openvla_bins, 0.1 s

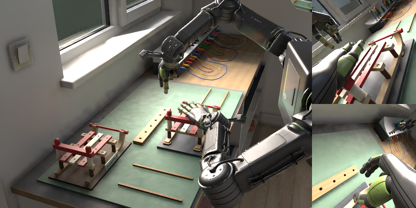R 35 -67 1390, 2 89 45, -12 -45 89, 45, tips 15 17 124, 24 77 125, 6 77 125, -10 41 66, -22 39 59. L 156 90 1313, -12 58 81, 27 80 -53, 30, tips 56 -104 75, 27 -143 97, 4 -153 102, -17 -145 98, -40 -123 85. Base. Camera 763, -2 -89 -46

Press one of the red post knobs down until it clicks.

128 128 128 128 128 128 121 128 128 128 128 128 128 128 128 128 128 128 128 128 128 128 128 131 129 128 128 128 79 128 128 128 128 128 128 128 128 128 128 128 128 128 128 128 128 128 128
